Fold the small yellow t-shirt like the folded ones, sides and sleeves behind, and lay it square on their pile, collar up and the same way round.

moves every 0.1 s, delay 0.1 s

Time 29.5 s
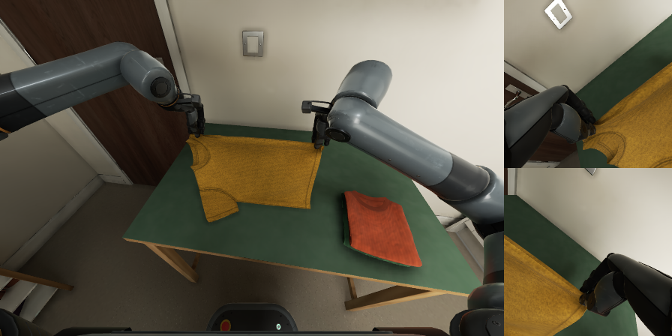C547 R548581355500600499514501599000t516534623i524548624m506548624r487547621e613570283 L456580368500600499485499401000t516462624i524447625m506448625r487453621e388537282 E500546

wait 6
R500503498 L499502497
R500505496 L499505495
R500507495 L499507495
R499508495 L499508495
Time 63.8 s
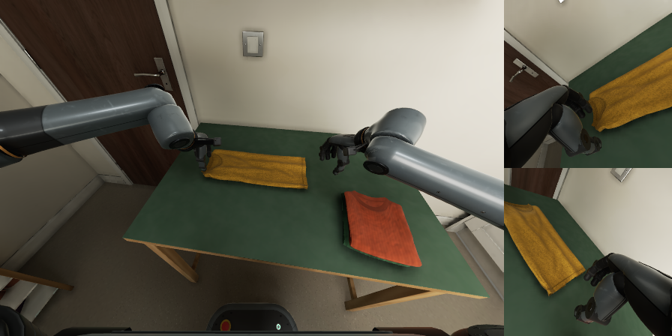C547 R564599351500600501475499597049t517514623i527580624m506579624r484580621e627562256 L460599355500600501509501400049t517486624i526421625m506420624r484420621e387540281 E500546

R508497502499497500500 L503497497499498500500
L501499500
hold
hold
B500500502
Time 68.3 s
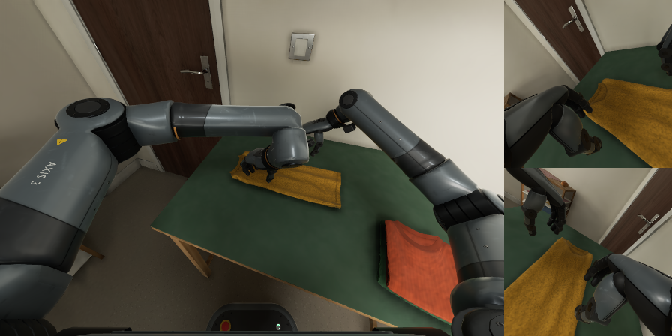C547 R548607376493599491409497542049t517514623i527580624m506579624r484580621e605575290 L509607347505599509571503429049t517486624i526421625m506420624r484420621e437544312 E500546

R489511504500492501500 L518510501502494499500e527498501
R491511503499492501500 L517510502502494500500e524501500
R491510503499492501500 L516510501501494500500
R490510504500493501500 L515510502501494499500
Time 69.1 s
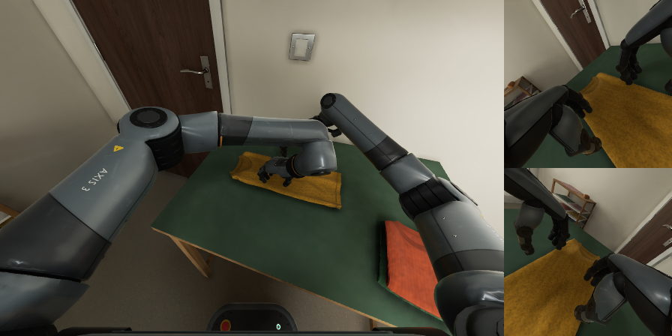C547 R540616379494599488402496519049t517514623i527580624m506579624r484580621e593577299 L523616349504599513582504443049t517486624i526421625m506420624r484420621e457548313 E500546

R494507502499495501500 L510507501500496499500
R494506502500495501500 L508506501500497499500
R497504501 L505504501
hold
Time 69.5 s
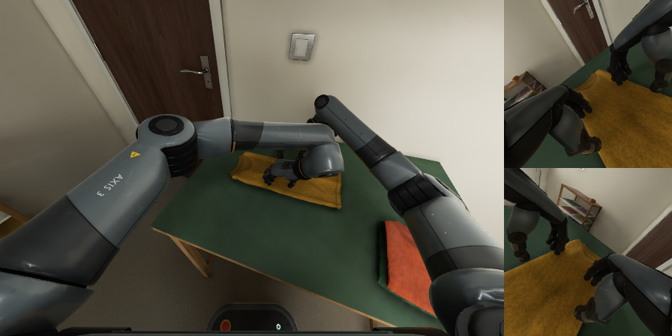C547 R537619379494599487401495512049t517514623i527580624m506579624r484580621e588577302 L527619350503599514586504448049t517486624i526421625m506420624r484420621e464551311 E500546

R500500500
hold
hold
R500502500 L500502500
R500504501 L500504500
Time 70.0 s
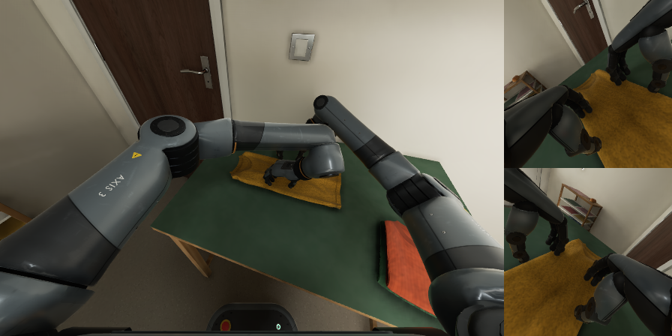C547 R537620380494599487401495512049t517514623i527580624m506579624r484580621e588578302 L527619350504599514586504448049t517486624i526421625m506420624r484420621e464551311 E500546

R500505501 L500505501
R500505501 L500505501
R500505500 L500505501
R500505500 L500505501
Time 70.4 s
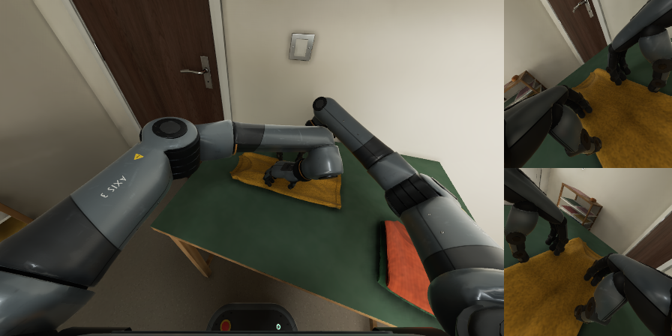C547 R537622380494599487401495512049t517514623i527580624m506579624r484580621e588578302 L527621350504599514586504448049t517486624i526421625m506420624r484420621e464552311 E500546

R500506501 L500505501
R500506501 L500505500
R500505501 L500505500
R500505500 L500505501
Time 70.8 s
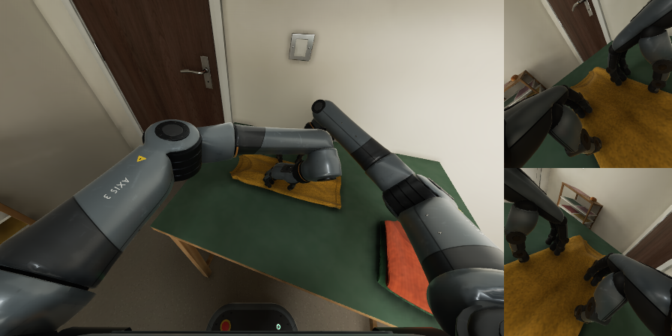C547 R537624380494599487401495512049t517514623i527580624m506579624r484580621e587579302 L527624351504599514585504448049t517486624i526421625m506420624r484420621e465553311 E500546

R500505500 L500505501
R501506501 L500504500
R501505501 L500504500
hold
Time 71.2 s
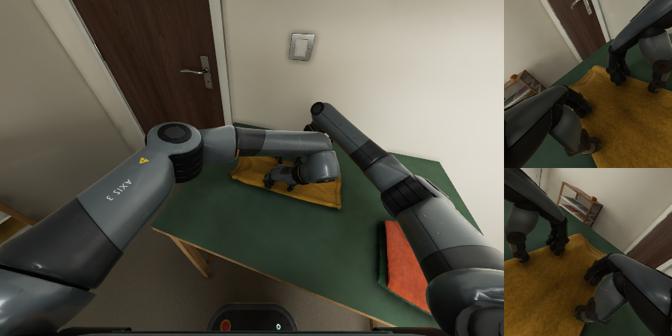C547 R537626381494599487401495512049t517514623i527580624m506579624r484580621e586579302 L527626351504599514585504448049t517486624i526421625m506420624r484420621e465554311 E500546

hold
hold
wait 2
R500501500 L500501500
R499503499 L500502500
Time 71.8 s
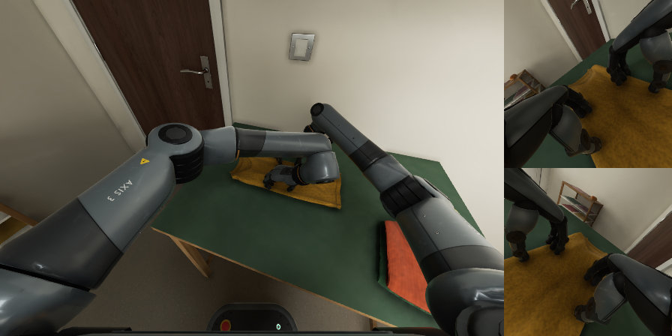C547 R537627381494599487401495512049t517514623i527580624m506579624r484580621e586580302 L527626351504599514585504448049t517486624i526421625m506420624r484420621e465554311 E500546

R499504499 L500503500
R500504499 L500504501
R500504499 L501504501
R499505499 L501503500
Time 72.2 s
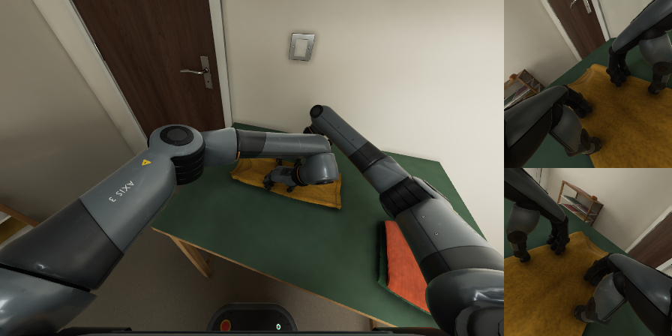C547 R537629380494599487401495512049t517514623i527580624m506579624r484580621e586581302 L527628351504599514586504448049t517486624i526421625m506421624r484420621e466555311 E500546

R499505500 L500503500
R500505500 L500504500
R500505499
R500505499499500500500
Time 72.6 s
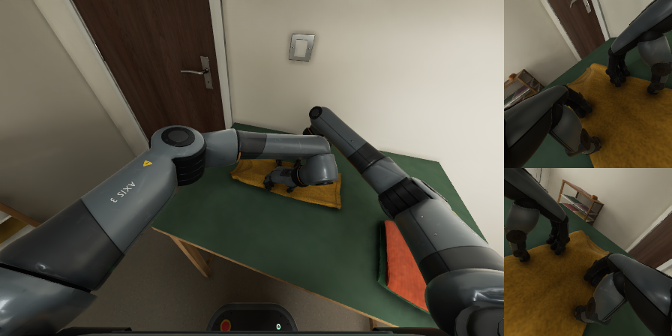C547 R537630381494599487401496512050t517513623i527580624m506579624r484580621e586581302 L527629352504599514585504448049t517485624i526421625m506420624r484420621e466556311 E500546

Rt500501501m500501501
R500505500t501501501 L500504501t501501500
hold
Lt501502500
hold
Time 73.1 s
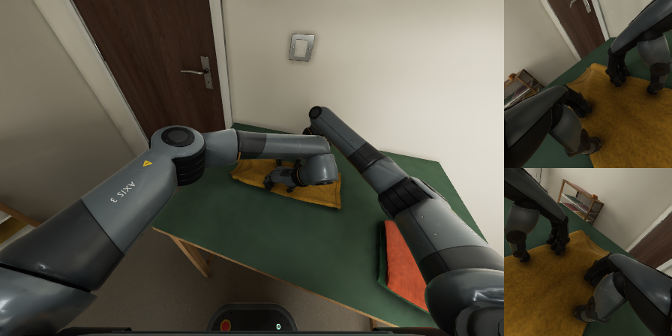C547 R537629381495599487401496512049t517514624i527580624m506579625r484580621e585581303 L527628352504599514585504448049t517486623i526421625m506420625r484420621e466556311 E500546

Rt501501500 Lm500501501
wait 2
L500504501
Lm500501500
Rt500505500i500496501m500496500r500495500 Lt500496501i500505500m500505500r500504500
Rm500495500 Li499506500m500506500r500505500
Ri500495500m500495500r500495500 Lt500495500r500505500
Rt500506500i499494500m500495500r500495500 Lt500495500i499507500m500506500r500505500
Ri499494500m500495500r500495500 Lt500495500i499507500m500506500r500505500
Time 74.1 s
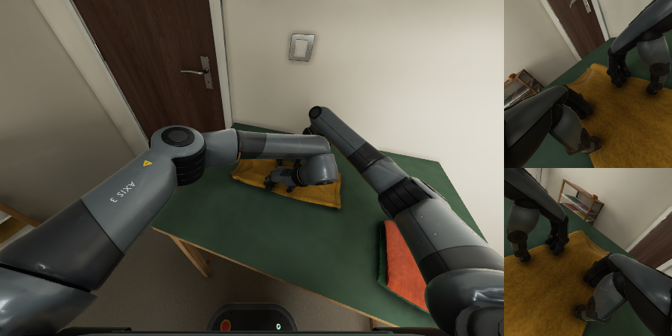C546 R537629381495599487401496512045t516514624i526576625m506576625r485575621e585581303 L527628352504599514585504448043t517484624i526426625m506424625r485425621e466556311 E500546

Ri500495500m500495500r500495500 Li499507500m500506500r500505500
R499506500t501501500i499494500m500494500r500494500 L499504501500499501500t500494499i499507499m500506499r500505500
Ri499494500m500494500r500494500 Lt500493499i499507499m500506499r500505500
Ri499494500m500494500r500494500 Lt500493500i499506500m500506500r500505500
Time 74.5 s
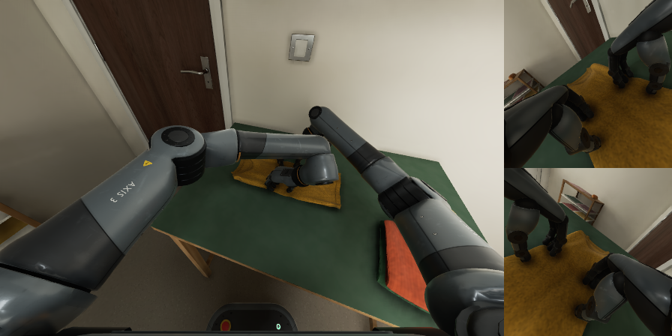C546 R537629381495599487401496512039t516515624i526569625m506572625r485569621e585581303 L527628352504599514586504449035t516483624i525434625m506429625r485431621e466556311 E500546

R500505500i499494500m500494500r501494500 L498504502t500494500i500505500m500505500r500505500
Ri499494499m500494499r501494500 Lt500499500i500505500m500505500r500505500
R501506500i499493499m500494499r501494500 L499505502i499506500m500506500r500505500
Ri499494500m500494500r501494500 L500505501i499505500m500506500r500505500
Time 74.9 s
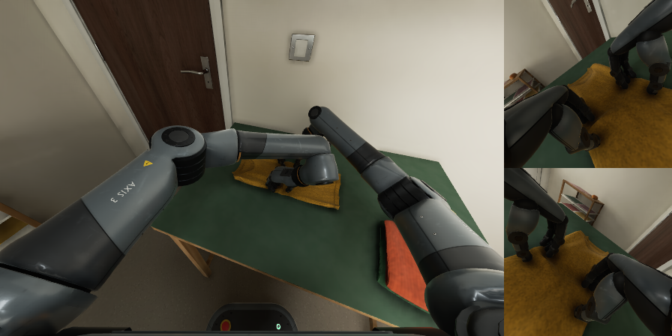C547 R537629381494599487401496512035t516513624i525562625m506567625r486562621e585581303 L527628352504599514586504449027t516481624i525441625m506434625r486437621e466556311 E500546

Rm500495500r501494500 Li499506500m500506500r500505500
Ri500495500m500495500r501494499 Li499506499m500501499r500505500
R502506500i499494500m500499500r501494499 Li499506499r500505500
Ri499494500r501494500 Lt501487498i500505498m500504499r501507500
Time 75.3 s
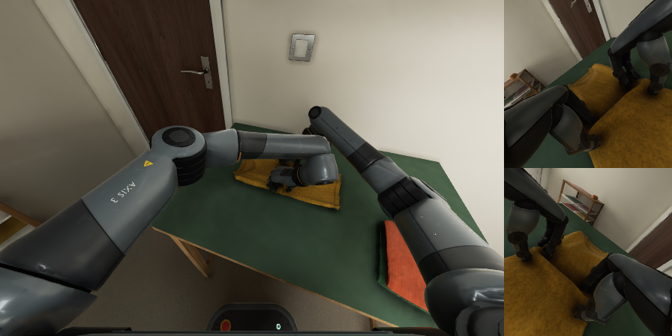C547 R537629381494599487401496512029t516513624i524556625m506562625r487555621e585581303 L527628352503599514586504449023t516482624i524448625m506438625r487443621e466556311 E500546

Ri499493499 L500504501t502476495i499509496m500508498
Rt501517498i500494497m500495499r500499500 Lt503467491i499513493m500510497
Rt502527495i499490495m500492497 L500504501t503473491i499512494m500510496r500503500
Rt503537490i499486493m500488496r500499499 L500504501t503477492i499514494m500508497r500503500
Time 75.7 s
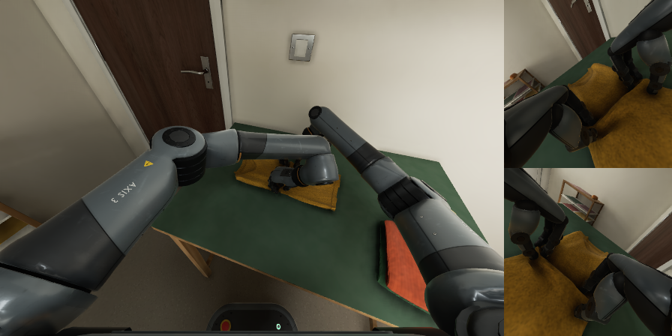C547 R537629381494599487401496512023t517515624i523547624m506562625r487550622e585581303 L527629352503599514586504449005t517469622i523453623m506443624r487450621e466556311 E500546

Rt503530490i499489494m500489496r500498500 Lm500507498
R500505500i499488494m500493498 Lt503477491i499516492m500507498
Rt503525491m500495499 Lt503476491m500508498
Rt502525491m500494499 L500505500t503475490m500509497
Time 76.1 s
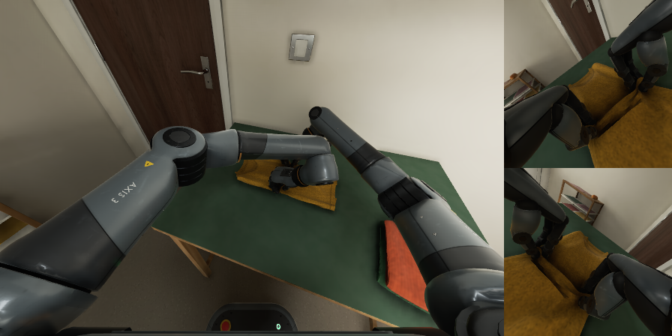C547 R537630381494599487401496512003t517530622i523547624m506552622r487549621e585581302 L527629352503599514586505449001t517467622i523453624m506446623r487452621e466556311 E500546

R501506500t503527491m500493499 Lt503475491
Rm500493498
Rt503528490m500493497 Lm500507497
Rm500493497
Lm500508497
L500505501
R501506500
Lt504476490
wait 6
R501502500 L500501500
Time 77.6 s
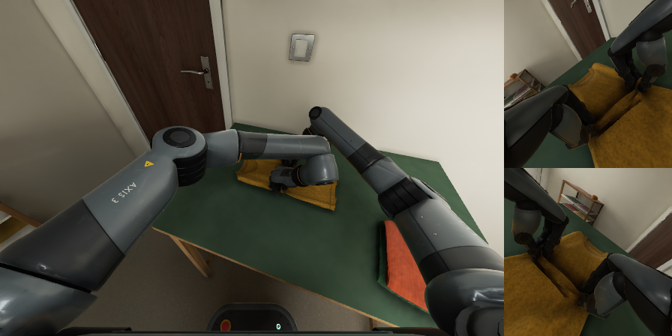C546 R537630381494599487401496512002t517530623i523547624m506551624r487548621e585581303 L527629352503599514586505449000t516466622i524452624m506449623r487452621e467556311 E500546

R501499500 L500497500
R500495500 L500493501
R500490500i499484492m500492496 L500490500t504475490
R500487500t503528489 L500487500
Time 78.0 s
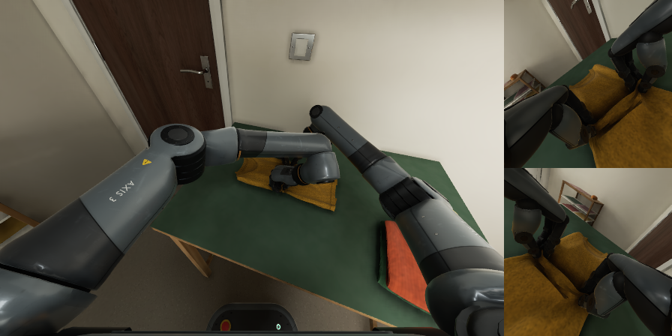C547 R537628380494599486401496512002t517531623i523547624m506550624r487548621e586580302 L527626351503599514586505449000t516466622i524451624m506451623r487452621e466555311 E500546

R500486500 L500486500
R500485500 L500485500
R500484500 L500485500m500506497
R500484500 L499484500
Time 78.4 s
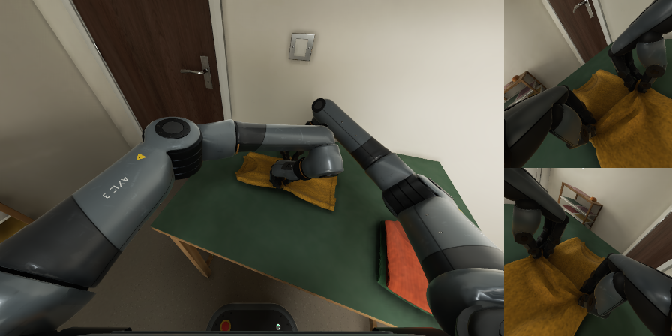C547 R537622380494599487401496512001t517531623i524548624m506550624r487548621e587579302 L527620351503599514586505449000t516465622i524451624m506451623r487452621e465552311 E500546

R500483500 L499484500
R500483500 L500483500500501500500
R500483500 L500483499e499482499
R500484499499500500500 L500484499
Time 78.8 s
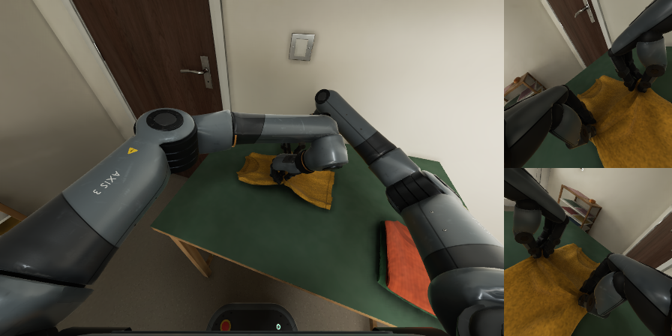C547 R537615380494599487401496512001t517531623i524548624m506550624r487548621e588576303 L527613351503599514585504448000t516465622i524451624m506451623r487452621e464548311 E500546

R500484499 L500484500
R500485500 L500485500
R500486500 L500486500e500487498
R500488500 L500488500e502487498
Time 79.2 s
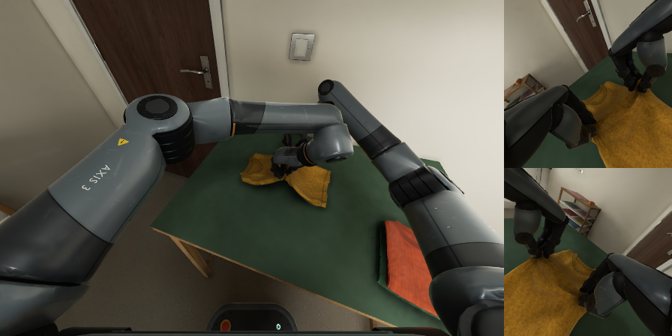C547 R537607380494599486401496512001t517531623i524548624m506550624r487548621e588573303 L527606351503599514585504448000t516465622i524451624m506451623r487452621e464540310 E500546

R500488500 L500489500e500489498
R500490500 L499490500e500492499
R500492500 L499492500
R500495500 L500495500
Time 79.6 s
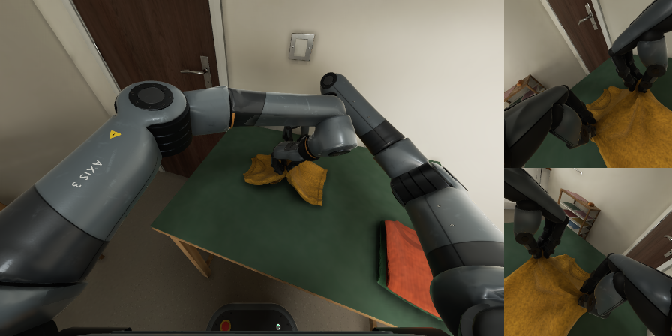C547 R537603380494599486401496512001t517531623i524548624m506550624r487548621e588572304 L527602351503599514585504448000t516465622i524451624m506451623r487452621e464537310 E500546

hold
hold
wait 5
R499496500501501500500 L500496499
R499491500 L500491499
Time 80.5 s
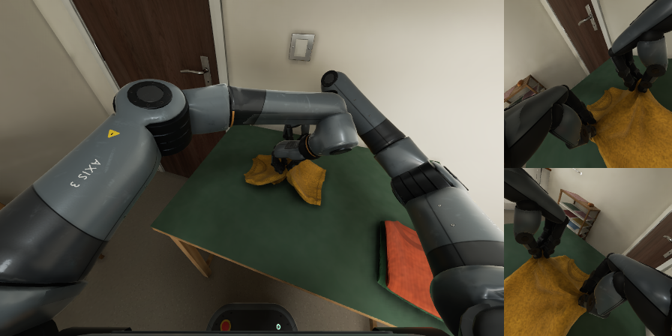C547 R537602380494599486401496512001t517531623i524548624m506550624r487548621e588571304 L527601351503599514585504448000t516465622i524451624m506451623r487452621e464536310 E500546

R500487499 L500488500
R500487499 L500487500e499489497
R500486500 L499486500e501485496
R500485500 L500485500e500486496
